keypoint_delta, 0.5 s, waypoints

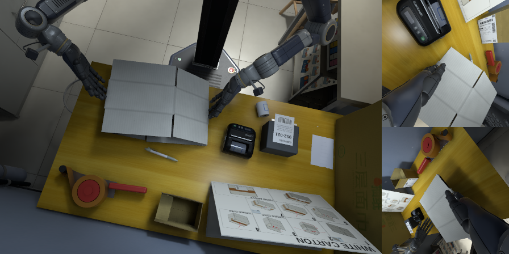R -213 679 376, 99 12 -11, -16 89 -42, 30, tips 56 104 74, 26 143 97, 4 155 100, -18 145 97, -40 123 85. L 106 786 359, -99 12 -1, -11 -89 44, 32, tips 55 -104 74, 27 -144 97, 5 -157 96, -18 -147 95, -40 -120 88. Base. Camera 1645, 7 95 29, 100 -7 0

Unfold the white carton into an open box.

R506511496497490502506474510t501500500i500500501m498481518r500499502l500499500 L496512499503488504495481509t500500500i500500500m496504504r499499500l499498497 B499500500
